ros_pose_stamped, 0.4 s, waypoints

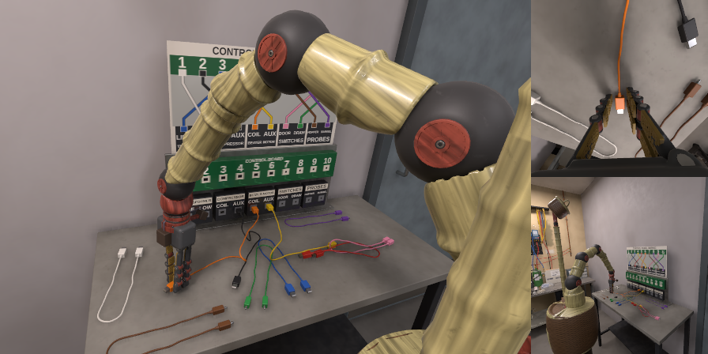R 545 381 25, -3 4 -100, -80 -61 0, 29. Base. Camera -116 371 612, 87 -28 -40, -27 -96 8
pose: {position: {x: 0.5446, y: 0.3812, z: 0.0248}, orientation: {x: -0.896, y: 0.444, z: 0.022, w: 0.013}}
gripper: {position: 0.0291}
base: {forward: 0.0000, left: 0.0000, turn_left: 0.000}

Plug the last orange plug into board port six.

pose: {position: {x: 0.5441, y: 0.3813, z: 0.0239}, orientation: {x: -0.895, y: 0.444, z: 0.023, w: 0.013}}
gripper: {position: 0.0008}
base: {forward: 0.0003, left: -0.0003, turn_left: 0.000}
